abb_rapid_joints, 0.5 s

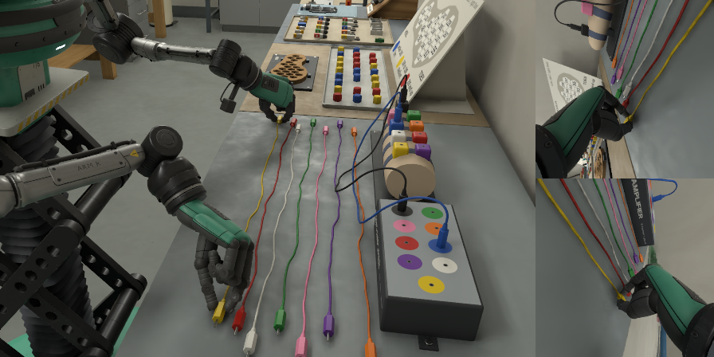R joints 23 53 -53 118 -4 -87 45, 423 -293 14, 0 -58 -82, 100 0 1, 0, tips 15 37 124, 15 60 126, 6 44 70, -10 40 62, -21 40 56. L joints -4 38 -16 118 -11 -75 20, 426 346 15, 1 57 -82, -100 2 0, 1, tips 15 -36 124, 16 -58 126, 6 -44 70, -10 -40 62, -21 -39 56. Torso joints 310. Base. Camera 555 -814 508, -12 86 -49, 99 14 1
T_ROB_R: MoveAbsJ [22.6,53.3,-53.3,118.1,-3.7,-87.0,45.4], vmax, fine, tool0;
T_ROB_R: g_MoveTo 0.0;
T_ROB_R: Set_thumb [14.9,37.1,124.2];
T_ROB_R: Set_index [15.5,59.8,126.1];
T_ROB_R: Set_middle [6.3,44.2,70.3];
T_ROB_R: Set_ring [-9.8,40.2,61.6];
T_ROB_R: Set_little [-21.3,39.5,55.7];
T_ROB_L: MoveAbsJ [-4.3,38.0,-16.0,118.0,-11.5,-75.4,19.6], vmax, fine, tool0;
T_ROB_L: g_MoveTo 0.6;
T_ROB_L: Set_thumb [15.0,-35.7,124.0];
T_ROB_L: Set_index [15.7,-58.4,125.8];
T_ROB_L: Set_middle [6.3,-44.3,70.3];
T_ROB_L: Set_ring [-9.9,-40.0,62.2];
T_ROB_L: Set_little [-21.1,-39.1,56.4];
Set_torso [309.7];
Set_base [0.0,0.0,0.0];

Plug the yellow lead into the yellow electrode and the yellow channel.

T_ROB_R: MoveAbsJ [14.3,61.0,-54.8,130.1,-7.9,-89.4,51.1], vmax, fine, tool0;
T_ROB_R: Set_thumb [15.8,43.8,122.4];
T_ROB_R: Set_index [16.7,51.2,123.9];
T_ROB_R: Set_middle [6.3,44.2,67.3];
T_ROB_R: Set_ring [-9.8,41.1,59.9];
T_ROB_R: Set_little [-21.4,40.6,54.2];
T_ROB_L: MoveAbsJ [-20.2,42.5,-12.1,129.9,-15.5,-75.5,25.2], vmax, fine, tool0;
T_ROB_L: g_MoveTo 0.1;
T_ROB_L: Set_thumb [16.1,-42.3,122.2];
T_ROB_L: Set_index [16.8,-51.0,123.7];
T_ROB_L: Set_middle [6.3,-44.3,67.2];
T_ROB_L: Set_ring [-9.9,-41.0,60.2];
T_ROB_L: Set_little [-21.0,-40.0,54.9];
Set_base [0.1,0.1,0.0];
